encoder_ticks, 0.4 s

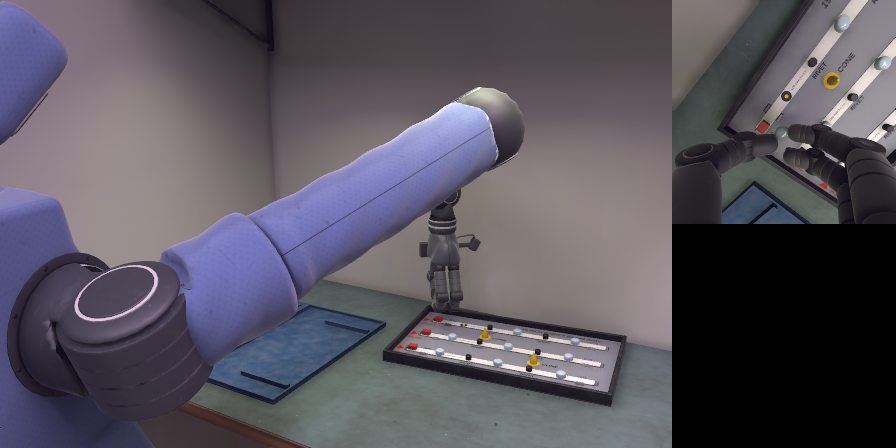R joints 111 28 -125 72 -73 25 -80, 944 -291 58, 0 0 -100, -84 -54 0, 8, tips 0 -18 159, 15 13 161, -15 10 159. Torso joints 540. Base. Camera -411 -719 635, 86 44 -26, 44 -90 -3
3316,2362,630,2869,1221,2333,1139,8,0,-18,159,15,13,161,-15,10,159,540,0,0,2048

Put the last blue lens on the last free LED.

3284,2359,620,2796,1226,2335,1145,4,0,-16,158,15,10,160,-15,10,159,540,0,0,2048
